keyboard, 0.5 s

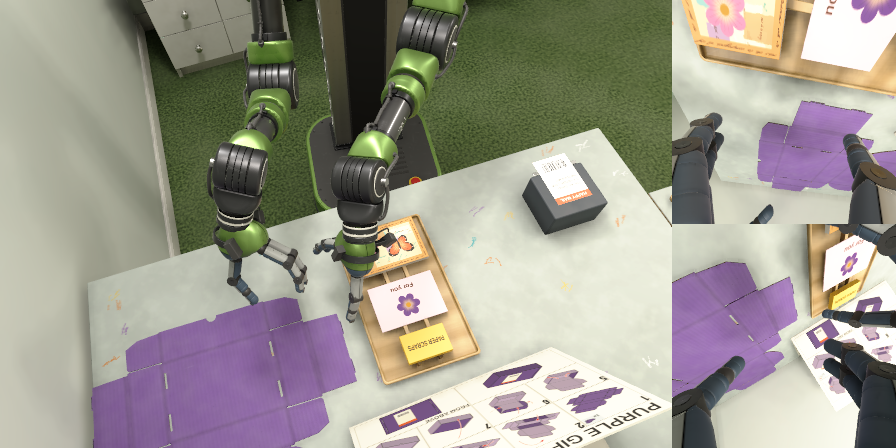R -171 807 303, 40 74 -54, 91 -41 12, 86, tips 0 -52 145, 12 51 146, -12 51 146. L -66 869 341, -36 93 -11, 37 3 -93, 126, tips 0 75 145, 12 -74 147, -12 -74 147. Base. Camera 974, -7 88 47, 100 8 0

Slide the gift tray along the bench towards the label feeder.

R> f28 L> f28 s1
